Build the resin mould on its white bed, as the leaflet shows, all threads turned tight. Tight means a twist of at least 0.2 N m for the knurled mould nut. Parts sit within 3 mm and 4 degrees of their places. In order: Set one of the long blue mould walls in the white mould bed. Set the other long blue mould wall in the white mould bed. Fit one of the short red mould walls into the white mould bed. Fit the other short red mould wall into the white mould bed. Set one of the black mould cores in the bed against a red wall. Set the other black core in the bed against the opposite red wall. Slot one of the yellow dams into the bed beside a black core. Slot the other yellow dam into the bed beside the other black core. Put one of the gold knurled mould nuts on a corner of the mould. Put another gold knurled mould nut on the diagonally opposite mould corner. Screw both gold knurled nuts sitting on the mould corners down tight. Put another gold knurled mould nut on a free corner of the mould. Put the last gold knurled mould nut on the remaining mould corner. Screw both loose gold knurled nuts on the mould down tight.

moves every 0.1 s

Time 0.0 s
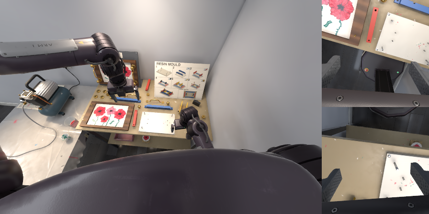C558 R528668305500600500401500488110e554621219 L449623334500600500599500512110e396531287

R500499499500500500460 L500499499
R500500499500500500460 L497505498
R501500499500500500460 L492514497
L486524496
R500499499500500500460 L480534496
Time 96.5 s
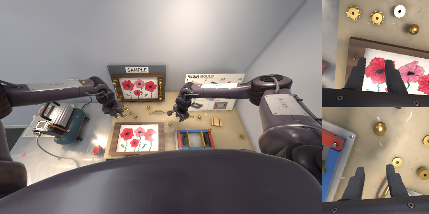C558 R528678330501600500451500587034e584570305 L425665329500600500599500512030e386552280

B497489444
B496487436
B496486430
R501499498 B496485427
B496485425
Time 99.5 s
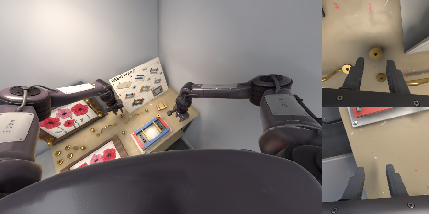C558 R527678329500600500451500587034e585570303 L416684345500600500593500537035e398566289

L500508500
hold
hold
L500499498
L500500498
L500506498
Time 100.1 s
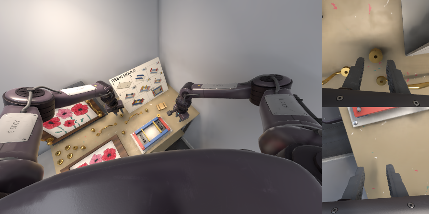C558 R527678330500600500451500587034e585570303 L416686345500600500593500537035e400568289

L501513498
L501517498
L501518499
L501516498
L500512498
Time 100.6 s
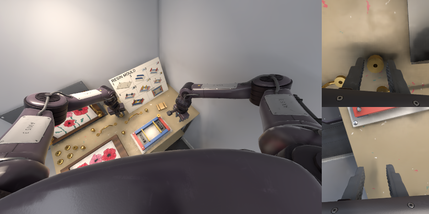C558 R527678330500600500451500587034e585570303 L416695345500600500593500537035e404575289

L500506499
hold
hold
L500498498500500500465
hold
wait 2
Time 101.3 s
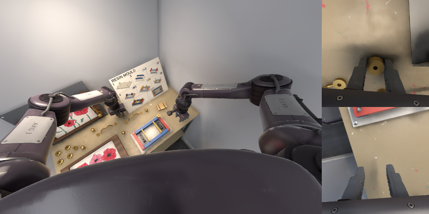C558 R527678330500600500451500587034e585570303 L416696345500600500593500537026e406576290

hold
hold
L500497498
L500488498
L500478499
L500476499
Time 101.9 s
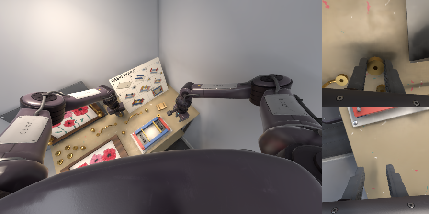C558 R527678330500600500451500587034e585570303 L416692345500600500593500537026e402573289

L500480498
L501488498
hold
hold
hold
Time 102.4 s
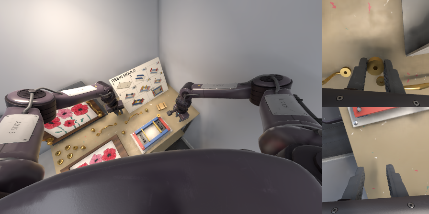C558 R527678330500600500451500587034e585570303 L416686345500600500593500537026e400569289

hold
hold
hold
L499499498
hold
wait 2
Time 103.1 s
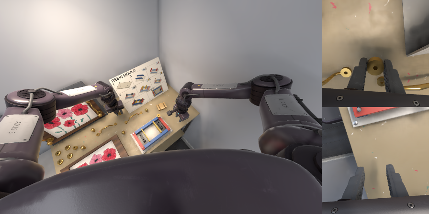C558 R527678330500600500451500587034e585570303 L416687345500600500593500537026e400569289

R491499501 L501487498
R480499504 L504476495500501500500
R467499506 L514475483500505500500
R459499508 L524481468500510500500
R455499509 L529489461500513500500e488490493
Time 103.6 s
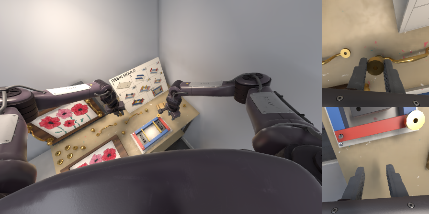C558 R514678333500600500451500587034e574572308 L422677338500600500595500530026e392563285

R456499509 L531496459500514500500e495492498
R458499508 L533500458500515500500e498498499
R463499508 L534500458499515500500e500501500
R473499506 L533500459499514500500
R483499503 L533500458500514500500
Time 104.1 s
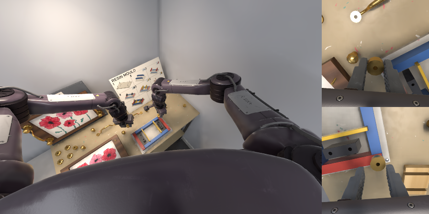C558 R492678338501600500451501587034e553575311 L441677314500600500600500500026e390561284

R493499501 L534500458500515500500
L534500458500515500500e512506508
L534500459500514500500e516505511
L533500459499514500500
R501500499 L531501460499514500500
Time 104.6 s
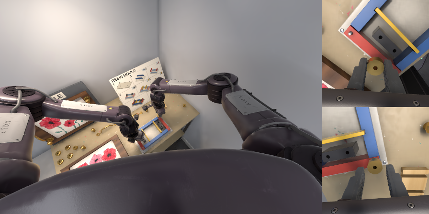C558 R491678339500600500451500587034e550575311 L458677291500600500596500472026e396565288

L528503464500513500500e516521504
L520507475500509500500e512521501
L511509486500504500500
L504506494500502500500
hold
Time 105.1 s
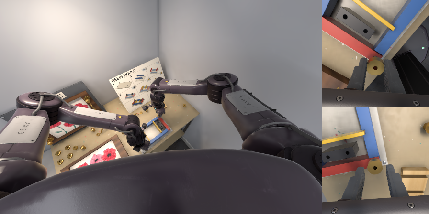C558 R491678339500600500451500587034e550575311 L465681282500600500592500461026e402573289

hold
hold
L501504498
L501509498
L500510498501500499500
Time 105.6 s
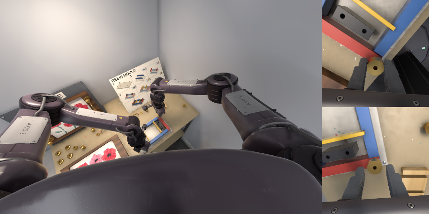C558 R491678339500600500451500587034e550575311 L465683282500600500592500461026e402574289

L500508499
L500505499
hold
hold
R501507499
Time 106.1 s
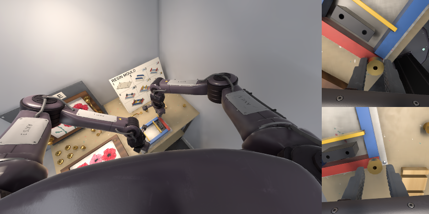C558 R491678339500600500451500587034e550575311 L465685282501600501592500461025e402575288

R502514499
R502515498
R501512499501500501466
R500507499
R501502499500501500500
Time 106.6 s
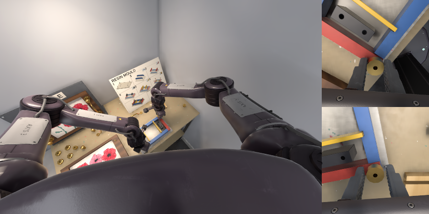C558 R491685339500600500451500587028e549578310 L465685282501600501592500461025e402575288

R501499499500503500500
R501499499500508500500 L501501499500503500500
R501499499500525500500 L501501499500522500500
R501499499500543500500 L501501499500542501500
R500499499500551500500 L501500499500551501500e507493507
